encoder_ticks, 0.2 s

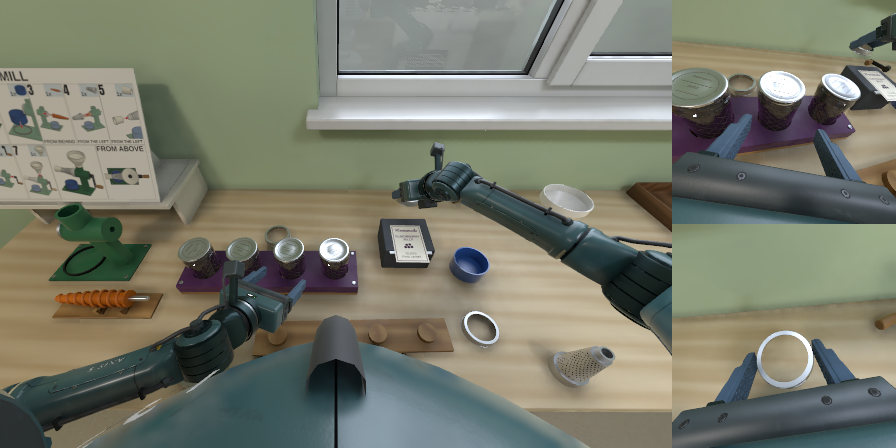R joints 55 38 -65 84 37 -52 -140, 648 -201 109, 69 12 -72, 17 -99 0, 72. L joints 15 50 -64 133 -20 -57 -113, 391 116 90, 82 -29 -50, -34 -94 0, 83. Torso joints 395. Base. Head 0 47. Camera 109 0 563, 68 0 -73, 0 -100 0
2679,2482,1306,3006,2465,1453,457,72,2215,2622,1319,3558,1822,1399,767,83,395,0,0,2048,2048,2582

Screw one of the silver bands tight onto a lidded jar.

2665,2499,1297,3124,2444,1407,490,62,2215,2622,1319,3558,1822,1399,767,83,395,0,0,2048,2049,2581
